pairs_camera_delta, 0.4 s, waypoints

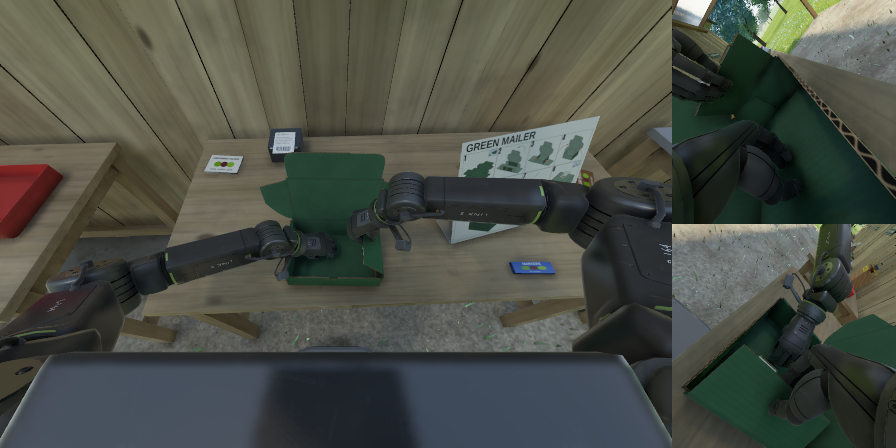R 72 39 599, 23 42 88, -97 3 24, 4, tips 11 23 105, 17 39 102, 4 40 103, -10 41 103, -22 48 93. L -38 92 694, 7 35 94, -99 17 1, 22, tips 12 -21 104, 18 -56 106, 4 -55 105, -11 -57 102, -23 -58 91. Base. Head 0 58. Camera 1474, 0 -53 -85

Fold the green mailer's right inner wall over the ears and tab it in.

R: position x=+0 y=+0 z=+5 rotation rx=-0.1 ry=-0.2 rz=+0.8 grip=+47 thumb thumb_x=+2 thumb_y=-19 thumb_z=+0 index index_x=+1 index_y=+35 index_z=+4 middle middle_x=+0 middle_y=+34 middle_z=+3 ring ring_x=-1 ring_y=+30 ring_z=+1 little little_x=-2 little_y=+25 little_z=-1 | L: position x=-1 y=+5 z=+6 rotation rx=-0.4 ry=+0.5 rz=+0.1 grip=+1 thumb thumb_x=+10 thumb_y=+1 thumb_z=+1 index index_x=+0 index_y=+0 index_z=+0 middle middle_x=+0 middle_y=+0 middle_z=+0 ring ring_x=+0 ring_y=+0 ring_z=+0 little little_x=+0 little_y=+0 little_z=+0 | base forward=+0 left=+0 turn_left=+0.0 | head pan=-0.1 tilt=+0.0
